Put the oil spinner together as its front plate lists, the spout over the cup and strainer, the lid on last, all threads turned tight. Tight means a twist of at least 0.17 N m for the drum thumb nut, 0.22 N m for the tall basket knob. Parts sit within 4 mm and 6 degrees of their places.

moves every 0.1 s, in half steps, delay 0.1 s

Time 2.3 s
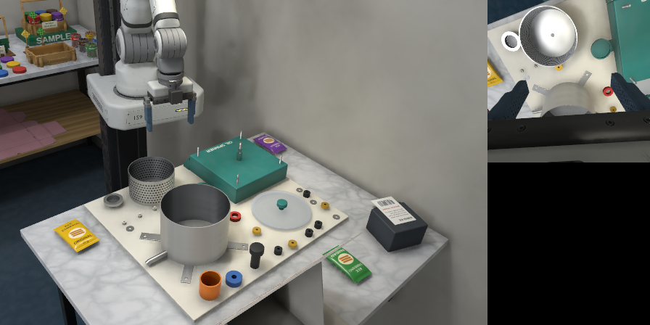C533 R462655524500600500587500550110e435531585

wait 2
R500498500
Re497508508
Re495514511
Re494516515
Re492518515
Re492522517
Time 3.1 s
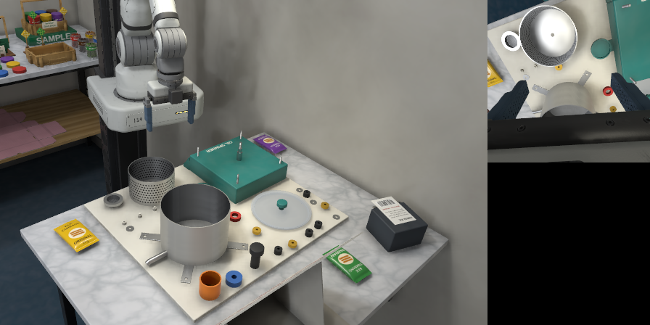C533 R462654524500600499587500550110e434533587

Re492526519
Re490528521
R500498500e489532523
Re489534523
Re489536523
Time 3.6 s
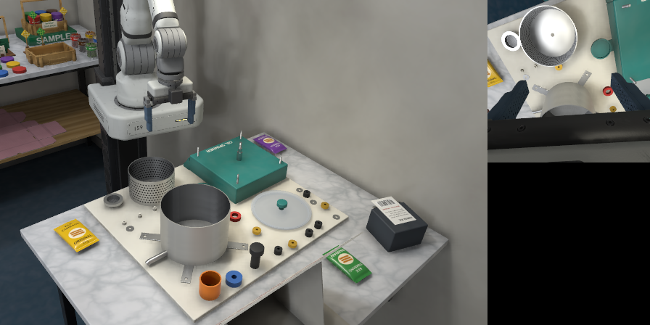C533 R462654524500600499587500550110e431540592

Re490538521
Re490540521
Re492540521
Re492540519
Re492540517
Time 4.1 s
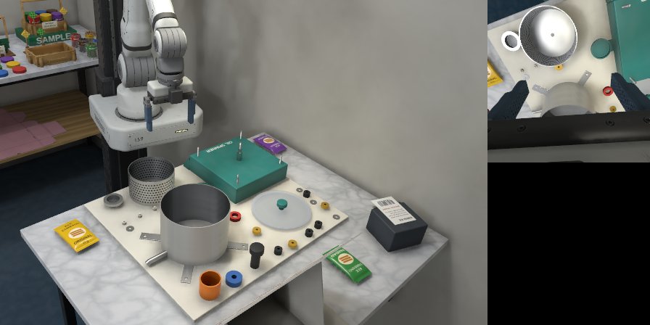C533 R462654524500600500587500550110e429550598

Re492540517
R500500500e492540515
Re494540513
Re494540513
Re494540513
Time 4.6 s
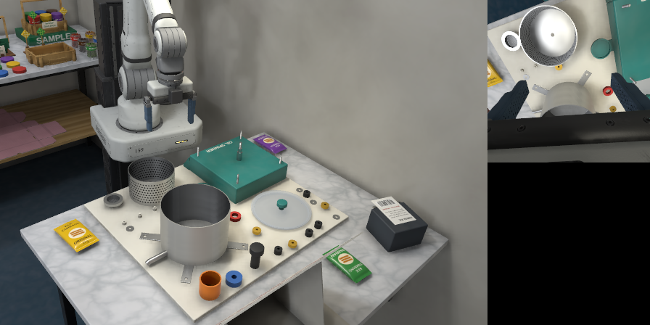C533 R462654524500600500587500550110e427561603

R500500500e495540511
Re495540509
Re495540509
Re497538508
R500502500e497530506
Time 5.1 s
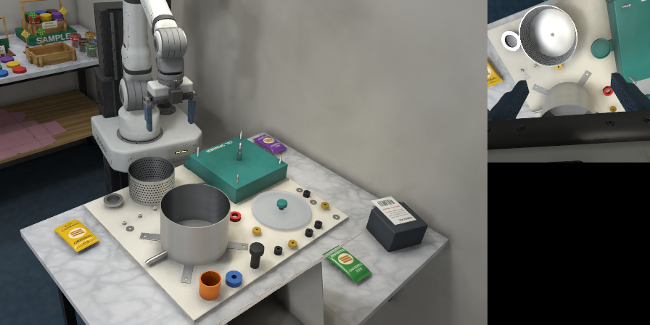C533 R462654524500600500587500550110e425571606

Re498522504
Re500516502
hold
Re500508500
hold
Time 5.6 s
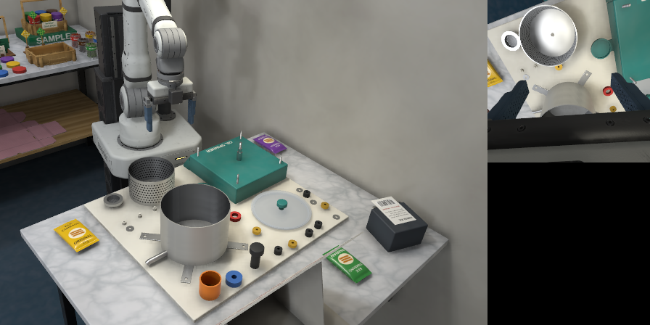C533 R462654524500600500587500550110e425577607

hold
hold
hold
R525514491500500500460
R550528482500500500460
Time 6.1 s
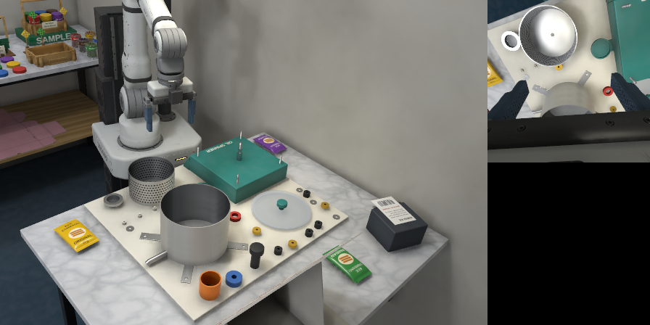C533 R463655524500600499587500550110e425578607

R576542471500500500460
R586546468500500500460
R593550464500500500460
R593552460500500500460
R592552456500500498460
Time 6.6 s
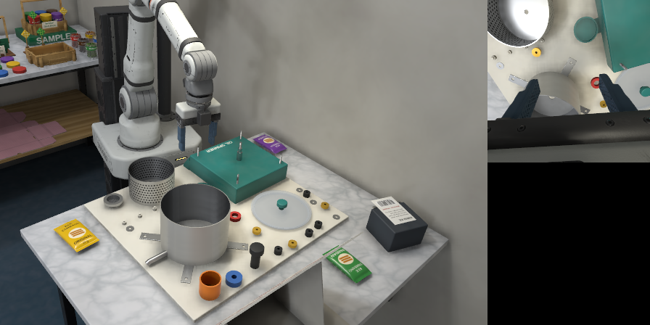C533 R484666516499600500587501550074e434579593

R590552454500500498467
R586552450
R585552445
R583552443
R581552441
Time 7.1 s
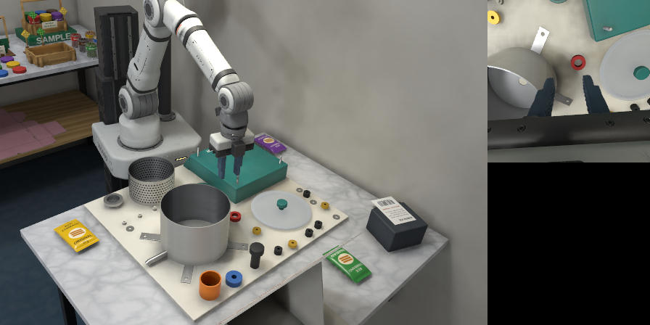C533 R505678504499600500587500550037e452588573

R578552437
R574552432
R573552430
R571550428
R567550425
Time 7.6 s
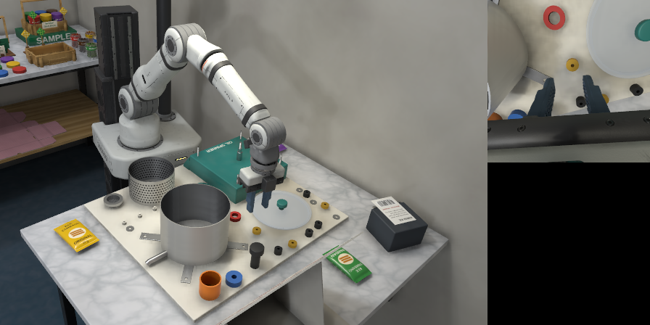C533 R527694486500600501587500550037e469606555

R563550425
R554542436
R542532450
R523516472
hold
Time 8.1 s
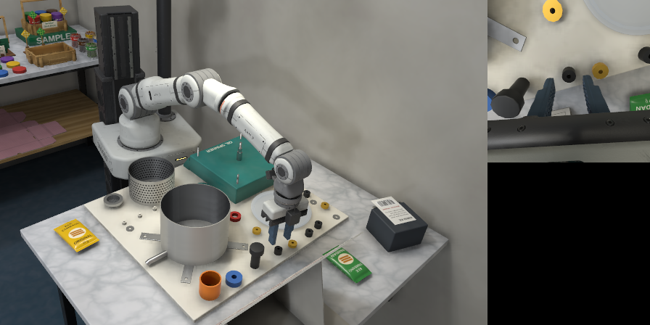C533 R541705470500600501587500550037e482632541

hold
hold
R498518500
R496538502
R496546502
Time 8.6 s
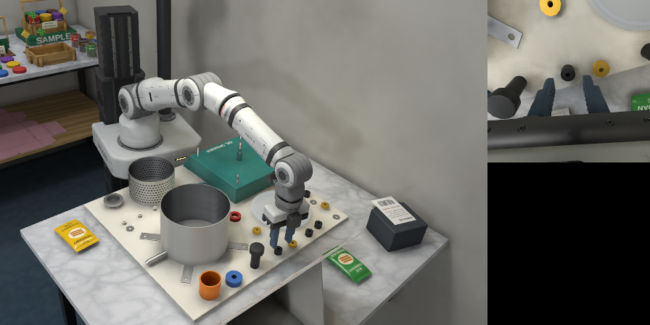C533 R541707469500600500587500550037e482634540

R498538500
R500522500
hold
hold
hold
hold
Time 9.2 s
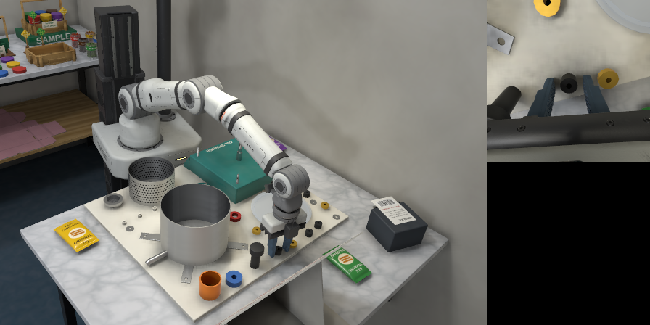C533 R541714469500600500587500550037e483636539

hold
R498502500
R500506500
R500508502
R500508502
R500500500
hold
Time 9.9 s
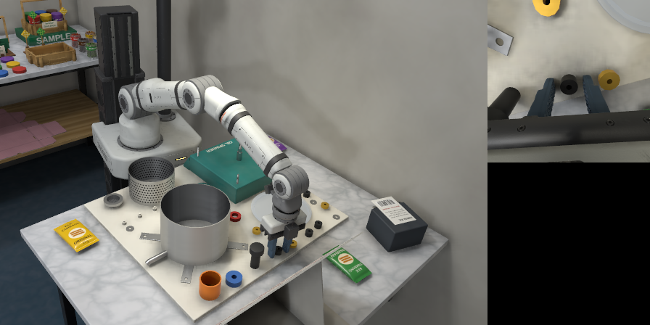C533 R541715469500600500587500550037e483636539

hold
hold
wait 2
R498496502500498500479
R498492502
R500492500500500500500
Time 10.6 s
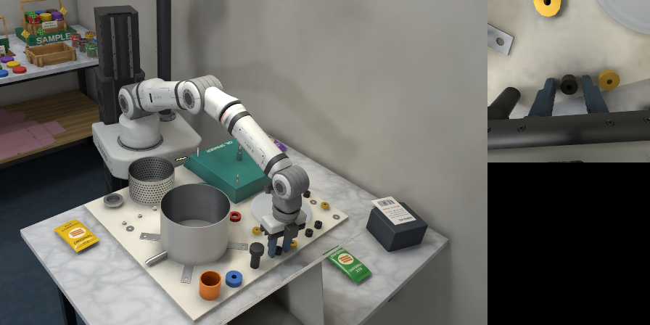C533 R541715469500600500586500550035e483636539

R500496500
hold
hold
R500498500500500500495
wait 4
R495478509
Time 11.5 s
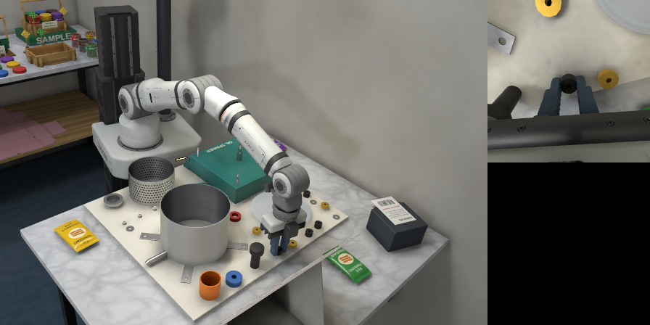C533 R541714470500600500586500550020e483636539

R489458525
R474448551
R461452572
R456456585500498500500
R455460589
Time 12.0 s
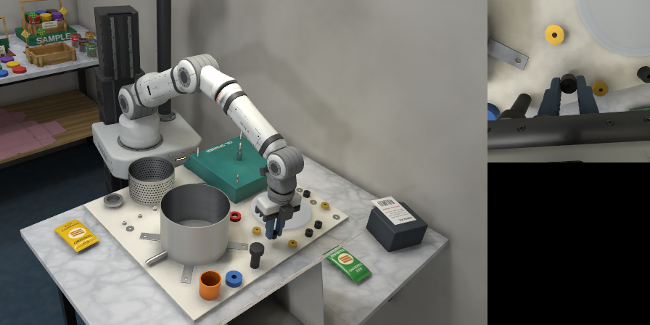C533 R536705479500600500586500550020e478620547

R453464589
R454462587502498502500
R454462587
R454462587
R454464587
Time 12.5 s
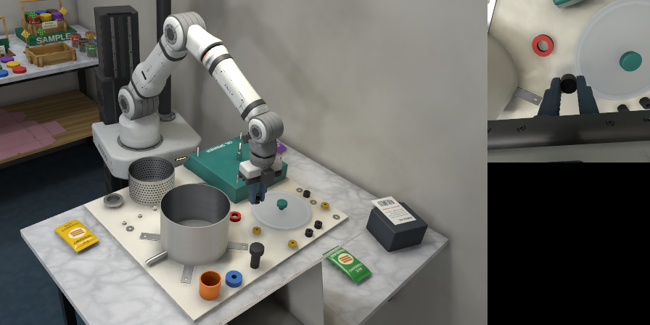C533 R524695502500600500585500552020e466598564

R456464585500498500500
R463470572
R472476553
R485488528
hold
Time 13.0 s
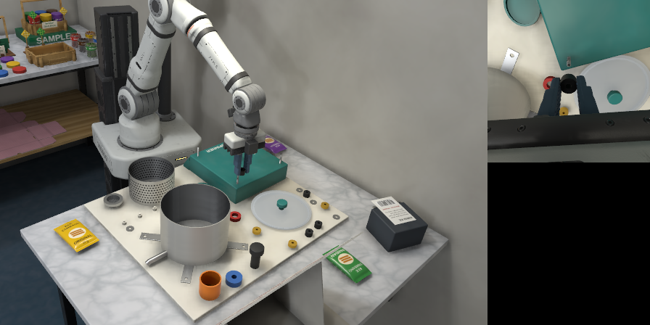C533 R514686522500600499585500552020e454587580

hold
hold
R497508506
R495518511
R495520511
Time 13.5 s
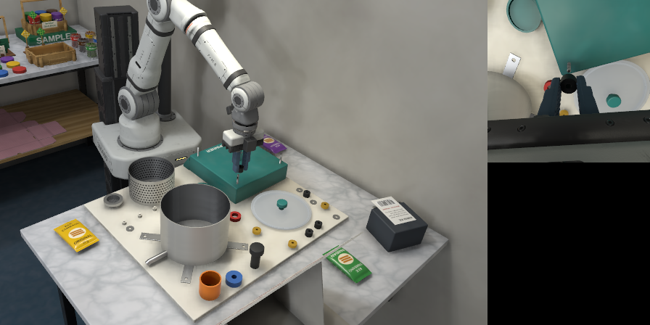C533 R513687524500600500585500552020e453586581

R498516504
R498512500
R500510500
R500506500
hold
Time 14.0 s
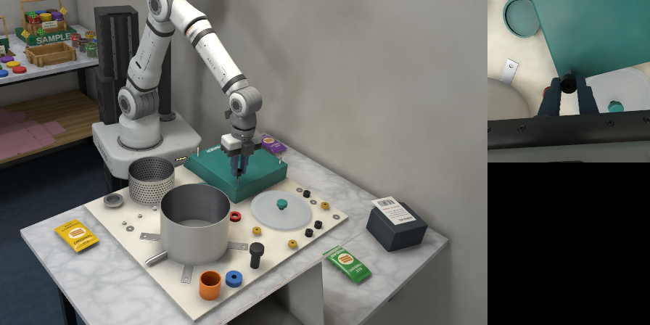C533 R512691525500600500585500553020e454586581

hold
hold
R500518500
R500536500
R500540500
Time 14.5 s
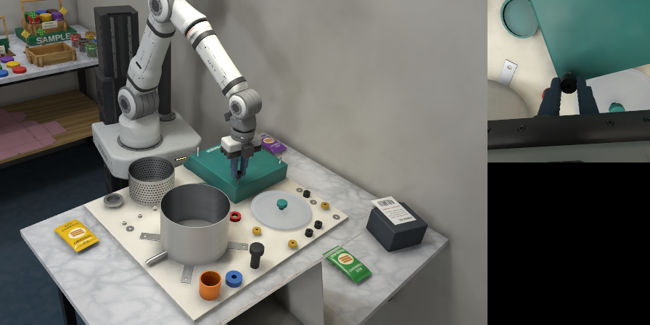C533 R512694525500600500585500553020e454587580

R500530500
R498516502
hold
R500500500
hold
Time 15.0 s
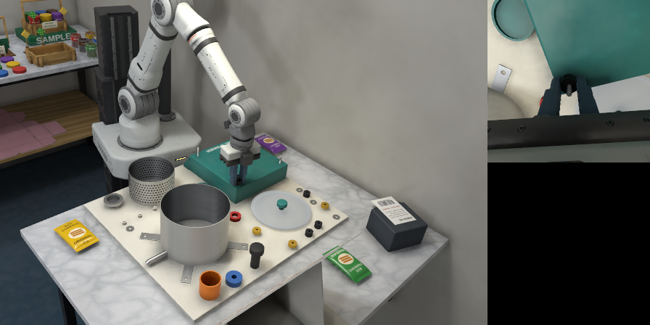C533 R512699525500600500585500553020e457588578

R500500500500500500517
hold
hold
hold
hold
hold
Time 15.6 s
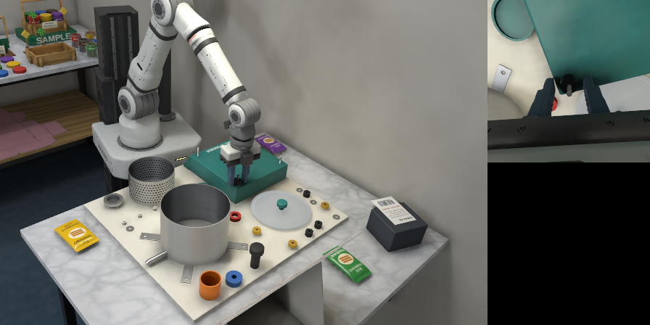C533 R512699525500600500585500553037e457588578

R500496500
R500480500
R502462500
R504448496
R515446492
R544464471500498500500
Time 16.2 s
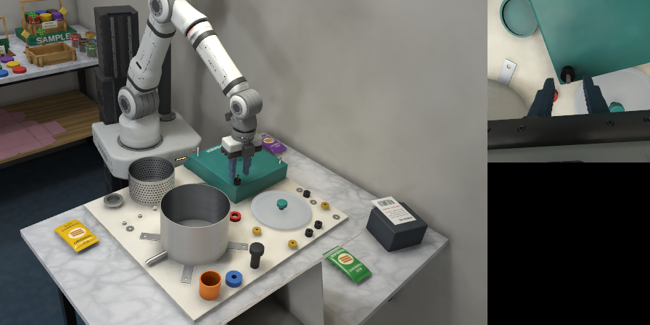C533 R513691524500600500585500553037e454587580

R572492452
R587518442502496500500
R589528442
R589532442500498500500
R589536442498498500500
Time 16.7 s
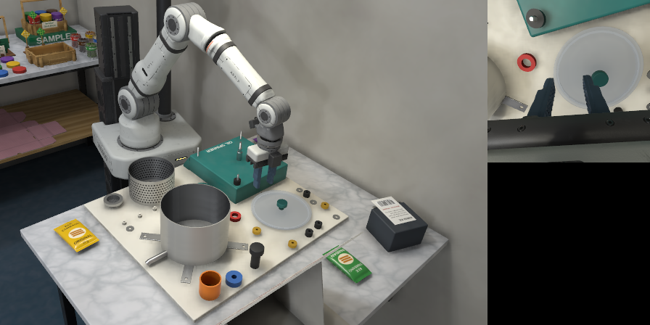C533 R533691512500600501584500554037e467596570

R587536442498496500500
R585534443
R587534442500498498500
R585534443500498498500
R572530452
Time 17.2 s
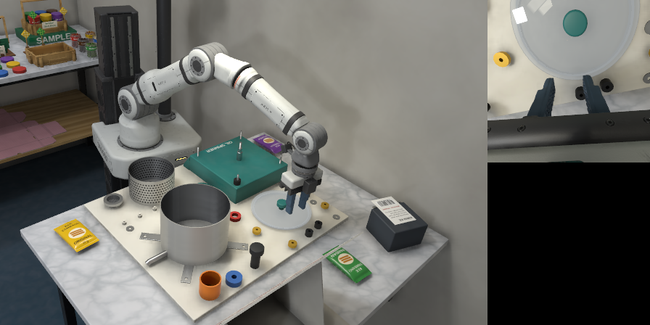C533 R556700496499600501583500556037e485618556

R556522464498498500500
R530510481
R511502493
hold
hold
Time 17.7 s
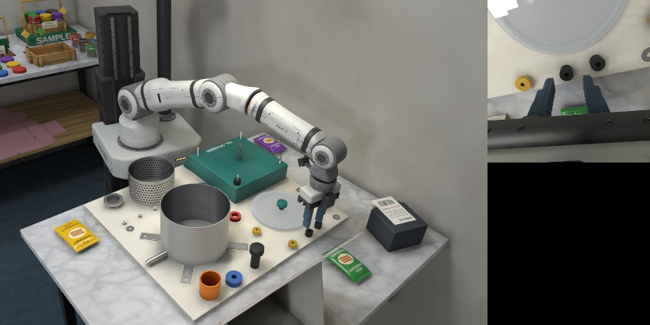C533 R565704490499600500582501557037e495639550

R496522498
R494540497
R496548498
R498540500
R498524502
